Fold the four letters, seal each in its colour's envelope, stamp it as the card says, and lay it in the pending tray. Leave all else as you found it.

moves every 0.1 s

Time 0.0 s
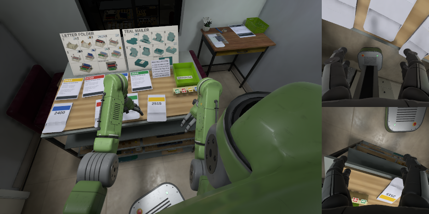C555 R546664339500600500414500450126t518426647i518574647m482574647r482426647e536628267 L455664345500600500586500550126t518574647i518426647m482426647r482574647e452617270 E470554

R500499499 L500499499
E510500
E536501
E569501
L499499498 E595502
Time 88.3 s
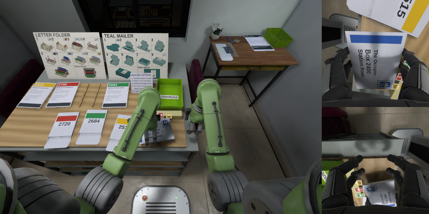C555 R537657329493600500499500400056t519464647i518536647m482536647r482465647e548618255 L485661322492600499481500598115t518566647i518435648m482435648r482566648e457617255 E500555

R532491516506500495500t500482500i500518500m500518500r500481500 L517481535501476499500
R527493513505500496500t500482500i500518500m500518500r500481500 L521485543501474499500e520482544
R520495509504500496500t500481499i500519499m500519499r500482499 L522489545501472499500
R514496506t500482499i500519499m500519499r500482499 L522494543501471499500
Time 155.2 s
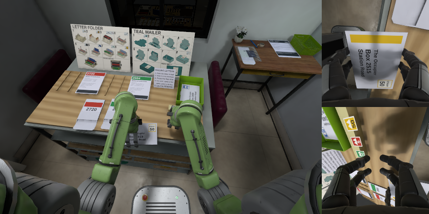C555 R515658338489587548482546413022t518481647i518518646m482519646r482482646e546644250 L465667321496600499499501600114t518566647i518436647m482436647r482566647e452623249 E500555

R489508490517492483500 L498500497
R491507492515494486500
R494505494511496490500 L500499500500500501500
R497503496506497494500
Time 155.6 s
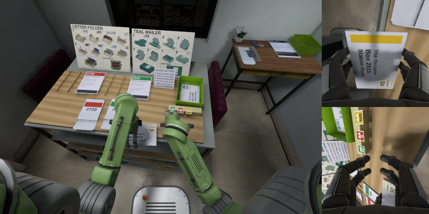C555 R512660336500578563499563422022t518481647i518519646m482519646r482481646e550647240 L465667321494600500500500600114t518566647i518436647m482436647r482566647e452624248 E500555

R499501498503499497500 L501500499500500500500
hold
L500499499
hold
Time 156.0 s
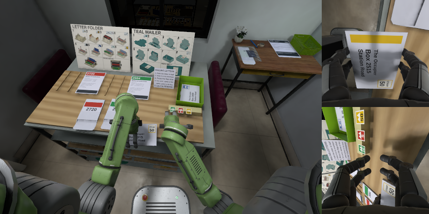C555 R511660336501577564500564423022t518481647i518519646m482519646r482481646e551647239 L465667320495600500500500600114t518566647i518436647m482436647r482566647e452624248 E500555

hold
B501499499
B502498497
B503496496
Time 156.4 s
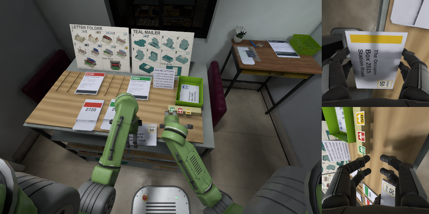C555 R512660336501577564500564423022t518481647i518519646m482519646r482481646e551647239 L465667321495600500500500600114t518566647i518436647m482436647r482566647e452624248 E500555

B503495494
B504494493
B505493492
B506492492
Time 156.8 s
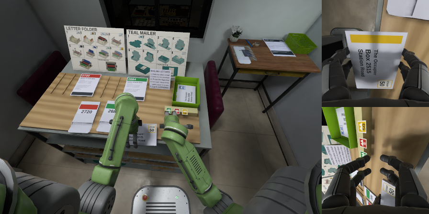C555 R511660336501577564500564423022t518481647i518519646m482519646r482481646e551647239 L465667321495600500500500600114t518566647i518436647m482436647r482566647e452624248 E500555

B506492491
B506491491
Lt500486503m500526503r500476503 B506491490
B506491490
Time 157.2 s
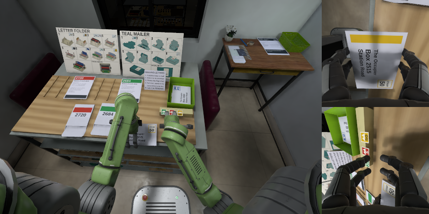C555 R512660336501577564500564423022t518481647i518519646m482519646r482481646e551647239 L465667320495600500500500600114t518566647i518436647m482436647r482566647e452624248 E500555

B506492490
B506492491
B505492492
B505493493
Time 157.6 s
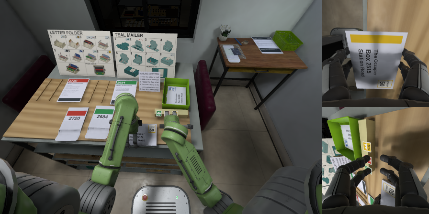C555 R511660336501577564500564423022t518481647i518519646m482519646r482481646e550647239 L465667320495600500500500600114t518567647i518436647m482436647r482566647e451624247 E500555

B504494494
B503496494
B502497496
R499499498 B502498497
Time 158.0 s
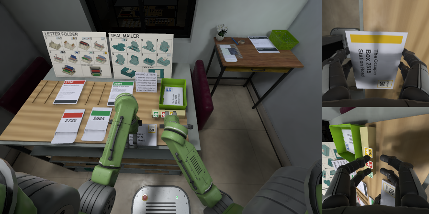C555 R511660336501577564500564423022t518481647i518519646m482519646r482481646e550647239 L465667320494600500500500600114t518567647i518436647m482436647r482566647e451624248 E500555

hold
B501498499
B502497497
B504495494
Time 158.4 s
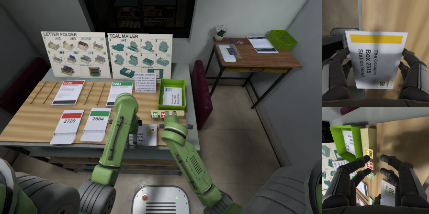C555 R512660336501577564500564423022t518481647i518519646m482519646r482481646e551647239 L465667321495600500500500600114t518567647i518436647m482436647r482566647e452624248 E500555

B505493492
B505492492
B505493492
B504494494
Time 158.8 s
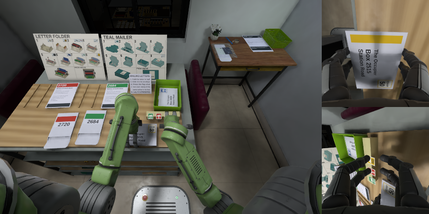C555 R511660335501577564500564423022t518481647i518519646m482519646r482481646e550647239 L465667320494600500500500600114t518567647i518436647m482436647r482566647e451624247 E500555

B503496496
hold
hold
hold
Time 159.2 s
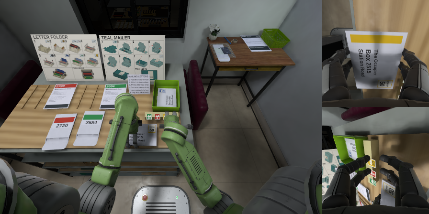C555 R511660335501577564500564423022t518481647i518519646m482519646r482481646e550647239 L465667320494600500500500600114t518567647i518436647m482436647r482566647e451624248 E500555

hold
hold
hold
hold
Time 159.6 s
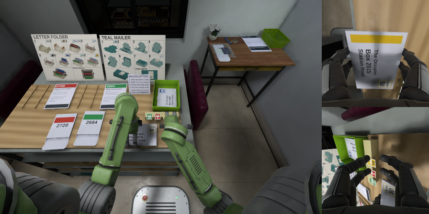C555 R511660336501577564500564423022t518481647i518519646m482519646r482481646e551647239 L465667320495600500500500600114t518567647i518436647m482436647r482566647e451624248 E500555

hold
R500503501502500500500
R500507503505500500500
R500511504508499500500
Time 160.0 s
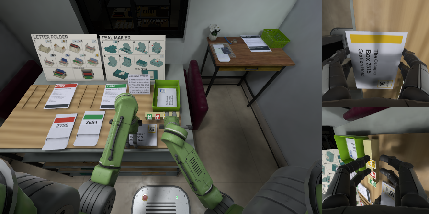C555 R511662337501574568500568426022t518481647i518519646m482519646r482481646e552647238 L465667320495600500500500600114t518567647i518436647m482436647r482566647e452624248 E500555

R500513506509499500500
R500511508508499500500
R500507509505500501500
R500504509503500501500
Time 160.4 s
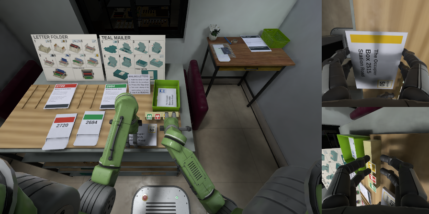C555 R511666340500568574500574432022t518481647i518519646m482519646r482481646e554648234 L465667321495600500500500600114t518567647i518436647m482436647r482566647e451624248 E500555

R500501509
R500500505
hold
R500499499
hold
Lt500486502i500523502m500527502
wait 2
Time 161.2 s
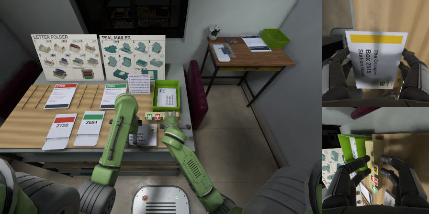C555 R511666343499567574500574433022t518481647i518519646m482519646r482481646e553648235 L465667320495600500500500600114t518567647i518436647m482436647r482566647e452624248 E500555

R501500500
hold
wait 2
Rt500505500i500495500m500495500r500504500
hold
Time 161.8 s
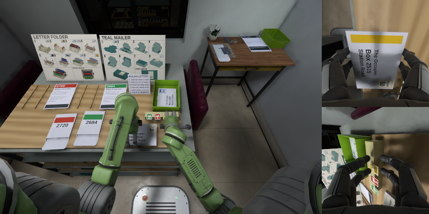C555 R511667343499567574500574433020t518482647i518518647m482518647r482482646e553648235 L465667320495600500500500600114t518567647i518436647m482437647r482566647e452624248 E500555

Rt500505500i500495500m500495500
R500499499t500505500i500495500m500495500r500504500
Rt500505500i500495500m500495500r500504500
Rt500505500i500495500m500495500r500504500
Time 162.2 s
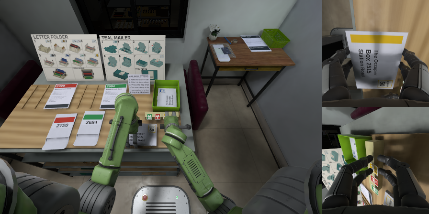C555 R511667343499567574500574433007t518489647i518512647m482512647r482487646e553648235 L465667320495600500500500600114t518567647i518436647m482437647r482566647e452624248 E500555

Rt500505500i500495500m500495500r500504500
Rt500505500i500495500m500495500r500504500
Rt500504500i500495500m500495500r500504500
Rm500496500r500504500
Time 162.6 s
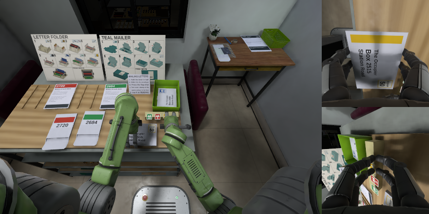C555 R511667343499567574500574433000t518494647i518508647m482507647r482491646e553648235 L465667320495600500500500600114t518567647i518436647m482437647r482567647e452624248 E500555

Rr500504500
Rt500504498i500495497m500496498r500503498
Rt500505498i500493497m500494497r500504498
Rt500506498i500493497m500493497r500505498
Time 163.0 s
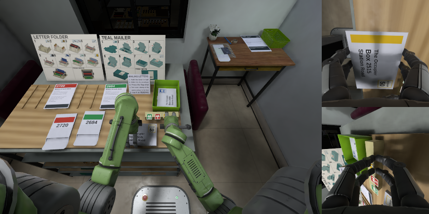C555 R511667343499567574500574433000t518494647i518507647m482506647r482492646e553648236 L465667320495600500500500600114t518567647i518436647m482437647r482567647e452624248 E500555

Ri500493497r500505498
R500498499499500500500
R500497500497500500500
R500495502493500500500t500504498
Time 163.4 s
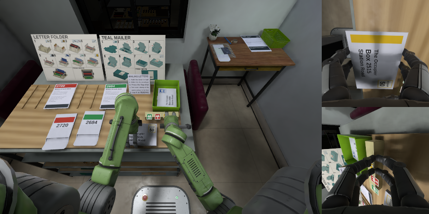C555 R511666343499568573500573432000t518495647i518507647m482505647r482492646e552648236 L465667321495600500500500600114t518567647i518436647m482437647r482567647e452624248 E500555

R500493503490500500500i500493497
R500491505487500500500 L500502499
R500489507485500500500t500503498i500494497 L500507498
R500489508484500499500 L500511498
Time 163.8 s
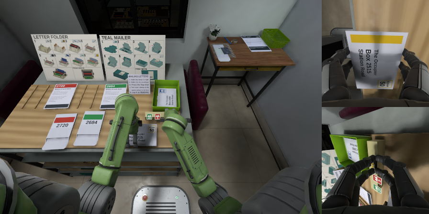C555 R511663345499580560500560420000t518495647i518507647m482505647r482492646e546647247 L465668320495600500500500600114t518567647i518436647m482437647r482567647e451624248 E500555

R500489508485500499500 L500513498
R499488505489500500500 L500513498500500501500
R497485500 L500513497
R490487491i500495498 L501509497
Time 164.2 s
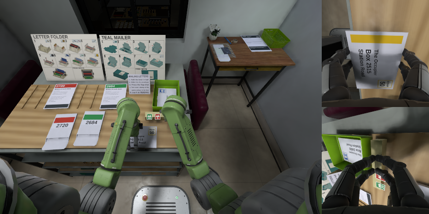C555 R511660347500588547500547412000t518494647i518507647m482505647r482492646e541643258 L465673320494600500500500600114t518567647i518436647m482437647r482567647e451627246 E500555

R480493480500500501500
R473498473500500502500t500503498
R470500471 Lt500485503i500521503
R473504472499500501500 L500500499
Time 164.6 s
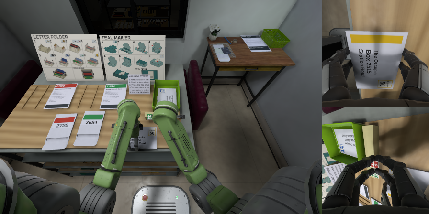C555 R502657339498588548500548412000t518494647i518507647m482505647r482492646e539643255 L465675319494600500500500600114t518567647i518436647m482437647r482567647e451628246 E500555

R479509477499500501500
R485512482
R490512486500500501500i500496498
R495509490
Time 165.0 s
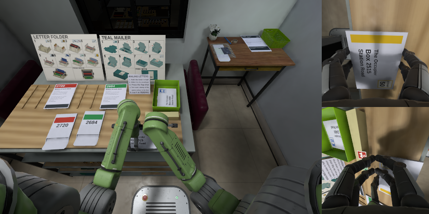C555 R494661330498588547499547412000t518494646i518507647m482505647r482492646e540644251 L465675319494600500500500600114t518567647i518436647m482436647r482567647e451628246 E500555

R498504495t500503499
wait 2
Rt500502498
hold
L501499500
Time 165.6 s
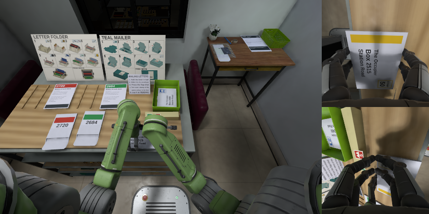C555 R493663329497588547499547412000t518494646i518506646m482505647r482492646e541644250 L465675319494600500500500600114t518567647i518436647m482436647r482567647e451628246 E500555

hold
hold
hold
R500505498
R500509498
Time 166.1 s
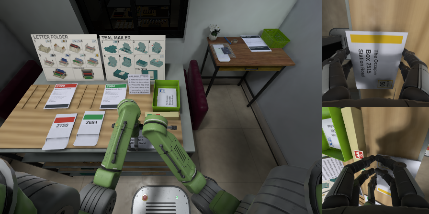C555 R493663329497588547499547412000t518493646i518506646m482505647r482492646e541644250 L465675320494600500500500600114t518567647i518436647m482436647r482567647e451628246 E500555

R500512498500501501500
R500512498499501501500
R500509498496500500500
R500506499493499500500
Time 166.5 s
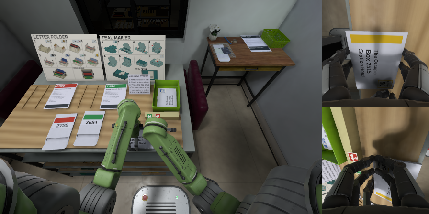C555 R493668328497589546498546411000t518493646i518506646m482505647r482492646e542645249 L465675320494600500500500600114t518567647i518436647m482436647r482567647e451628246 E500555

R499504499488499500500
R500504499484500500500
R500503499481500500500
R500503499480499500500
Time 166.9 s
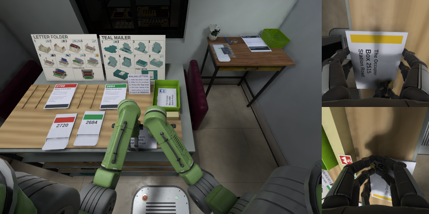C555 R493670328497596529498529404000t518493646i518506646m482505647r482492646e537642256 L465675320494600500500500600114t518567647i518436647m482436647r482566647e451628246 E500555

R500502500480499500500
R501502500480500499500
R500502500481500498500
R500503499481499498500
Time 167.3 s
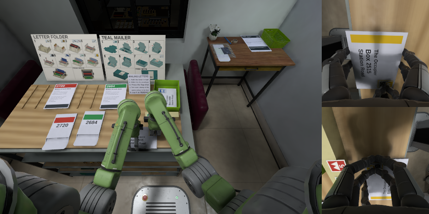C555 R493672327498600497499497400000t518493646i518506646m482505647r482492646e533633267 L465675320494600500500500600114t518567647i518436647m482436647r482566647e451628246 E500555

R500504499484499499500
R500505499488500499500
R500508499493500499500
R500511498496500500500
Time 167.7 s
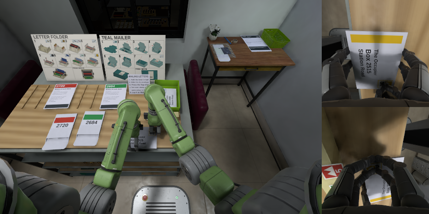C555 R492673327500598479500479402000t518493646i518506646m482506647r482493645e530626274 L465675319494600500500500600114t518567647i518436647m482437647r482566647e451628246 E500555

R500510497
R500509496499500499500
hold
hold
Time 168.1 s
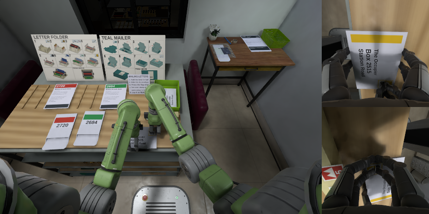C555 R492673328499598478500478402000t518493646i518506646m482506646r482494644e530626276 L465675320494600500500500600114t518567647i518436647m482437647r482566647e451628247 E500555

R500504496m500494498
R501500496r500502500
R500499496
R500501497
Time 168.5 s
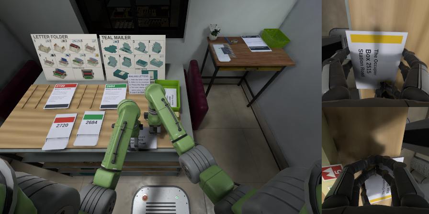C555 R492673327500597478500478403000t518493646i518506646m482506647r482493645e530625275 L465675319494600500501500600114t518567647i518436647m482436647r482566647e451628246 E500555

R500505497
R500509498 L501499499
R500509498r500502500
hold
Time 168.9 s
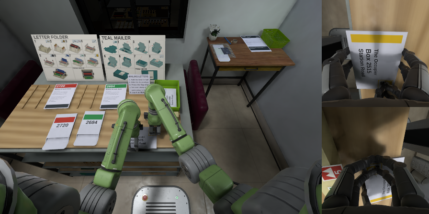C555 R492673328499598478500478402000t518493646i518506646m482507646r482495644e530626276 L465675320494600500500500600114t519567647i518436647m482437647r482566647e451628247 E500555

hold
Rt500503499i500512500m500509500r500497501
Rt500504499i500510500r500495503
Ri500511500m500508499r500493504
Rt500502500i500513501m500508499r500493504
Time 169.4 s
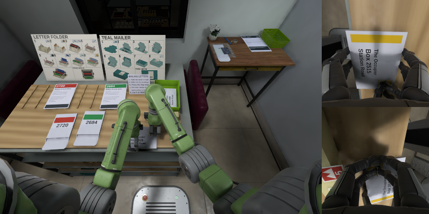C555 R492674328499598478500478402003t518497645i518516646m482512645r482497642e530626275 L465675320494600500500500600114t519567647i518436647m482436647r482566647e451628246 E500555

Ri500513501m500509499r500492505
Rt500501500i500513501m500511500r500490505
Ri500513500m500514502 L501499500500499500500
Ri500511499m500517503r500488505
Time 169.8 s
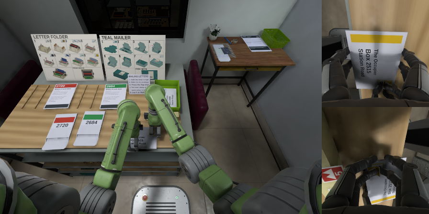C555 R492674328499598478499478402015t518498645i518529647m482518644r482498641e530627275 L465675319494600500501500600114t518567647i518436647m482436647r482566647e451628246 E500555

Rt500501500m500517503r500487506
Rm500517503
Ri500501500m500517501
Rm500509499 Li500520502m500528503
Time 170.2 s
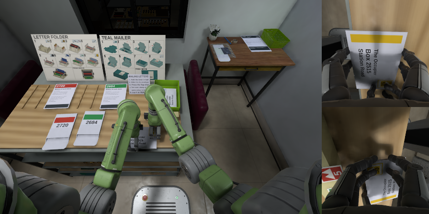C555 R492674328499598478500478402023t518499645i518538646m482534648r482496642e530627275 L465675320494600500500500600114t518567647i518436647m482436647r482566647e451628246 E500555

R501504498m500502499r500490505
R501496499m500498499r500492504
R501489499r500493504
R501489497501500499500m500498500r500496504
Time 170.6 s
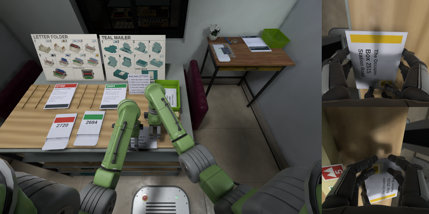C555 R493673327499597477500477403022t518499645i518537646m482538647r482491644e530625275 L465675320494600500500500600114t518567647i518436647m482436647r482566647e451628246 E500555

R501494494502500500500e502495493
R500498492502500500500r500502501e503498492
R500501493502500500500r500503500e502502492
R500507495e502505494
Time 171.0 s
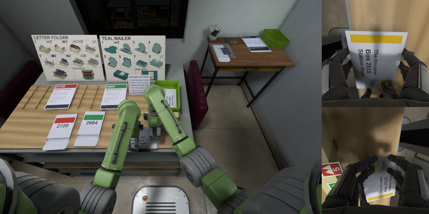C555 R492672325500598480499480402022t518499645i518537646m482537647r482490647e531625272 L465676320494600500500500600114t518567647i518436647m482436647r482566647e451628246 E500555

R500511497501500500500m500501500e501506496
R500511497e501505497
R500511496r500498501e501505497
Rr500494504e501503498
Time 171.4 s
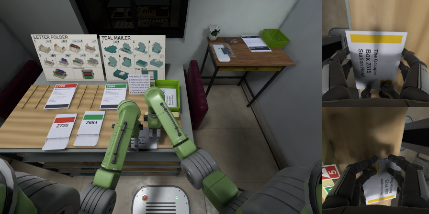C555 R492674325499598482499482402022t518499645i518537646m482538647r482497643e531625271 L465675320494600500500500600114t518566647i518436647m482436647r482566647e451628246 E500555

hold
R501499497r500489505
R503491498501500499500r500485506
R509485498503500500500r500483506
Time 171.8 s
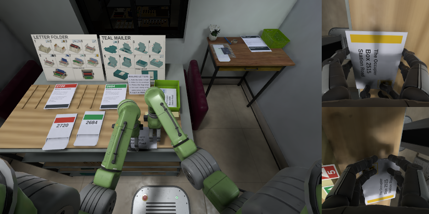C555 R492673325499598481499481402022t518499645i518537646m482538647r482496644e532625271 L465675320494600500500500600114t518567647i518436647m482436647r482566647e451628246 E500555

R516482499504500502500r500486505
R528481497506500505500r500500501
R536481496508500506500r500507498
R533484496507500505500r500510497
